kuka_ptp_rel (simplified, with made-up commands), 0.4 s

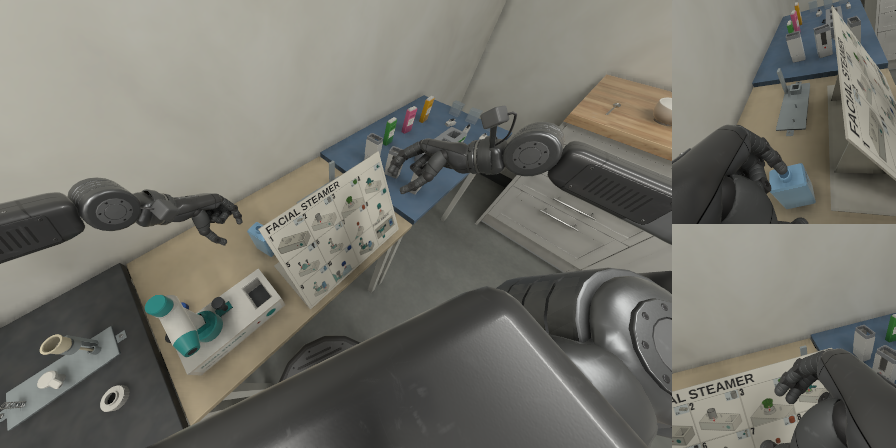R joints 108 108 -108 132 97 -38 45, 344 -305 345, 12 70 -71, 98 -17 0, 44, tips 15 17 125, 24 76 126, 7 76 125, -10 40 66, -21 39 59. L joints 101 46 -116 107 100 -30 17, 437 88 241, -21 -23 -95, -73 68 0, 31, tips 15 -15 124, 15 -78 126, 6 -44 74, -10 -40 66, -21 -39 60. Torso joints 368. Base. Head -23 54. Camera 59 -30 690, 53 -23 -81, -39 -92 0

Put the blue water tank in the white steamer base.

R: GRIP(44.5)
L: PTP_REL {A1 -12.00, A2 -4.21, A3 8.66, A4 -13.98, A5 14.35, A6 -2.09, A7 -16.02}
L: GRIP(30.7)
